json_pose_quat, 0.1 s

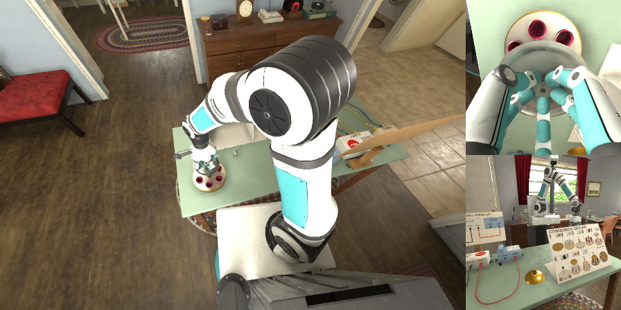R 401 255 157, 0 0 -100, 79 -61 0, 20, tips 0 -19 146, 16 -5 145, 10 14 146, -10 15 146, -17 -6 146. Base. Camera 10 181 836, 52 -6 -85, -12 -99 0
{"arm": {"position": [0.401, 0.255, 0.157], "rotation": [0.000, 0.897, 0.441, 0.000], "gripper": 0.020, "thumb": [0.000, -0.019, 0.146], "index": [0.016, -0.005, 0.145], "middle": [0.010, 0.014, 0.146], "ring": [-0.010, 0.015, 0.146], "little": [-0.017, -0.006, 0.146]}, "base": [0.000, 0.000, 0.000]}

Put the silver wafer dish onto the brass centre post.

{"arm": {"position": [0.401, 0.255, 0.152], "gripper": 0.006, "thumb": [0.000, -0.004, 0.137], "index": [0.001, 0.001, 0.136], "middle": [-0.001, -0.002, 0.135], "ring": [-0.001, -0.005, 0.133], "little": [0.002, 0.001, 0.134]}}
